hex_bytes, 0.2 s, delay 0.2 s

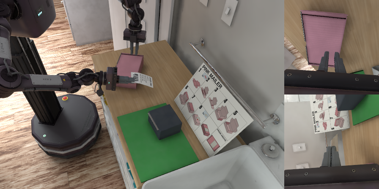R -48 739 763, 99 16 6, -16 99 -1, 0. L -42 735 976, -6 98 -16, 98 3 -19, 14. Base. Camera 885, 0 74 67, 100 0 0

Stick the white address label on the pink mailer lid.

5CA8336947EE8BC825FFF7A28227ED80880881BDFF800800800
